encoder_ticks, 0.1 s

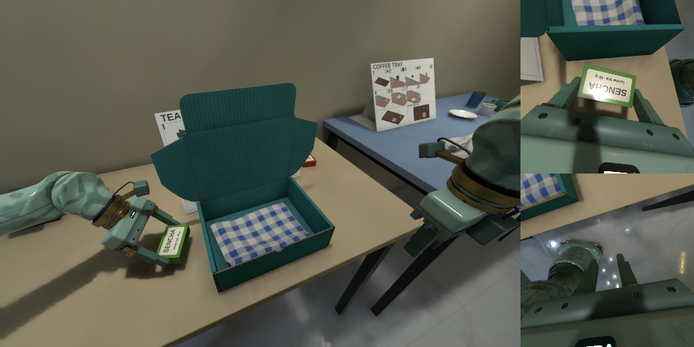R joints 127 69 -98 133 -113 112 8, 393 -272 175, 5 2 -100, 34 -94 0, 34. L joints 85 67 -84 110 -89 68 -73, 480 218 52, 3 -61 -79, -100 -6 1, 89. Torso joints 225. Base. Head 0 38. Camera 203 0 472, 79 0 -61, 0 -100 0
3489,2831,928,3563,757,3321,2134,34,3016,2810,1097,3296,1040,2817,1219,89,225,0,0,2048,2048,2478

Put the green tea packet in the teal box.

3489,2831,928,3563,757,3321,2134,34,3071,2820,1114,3378,1002,2817,1390,87,225,0,0,2048,2047,2478
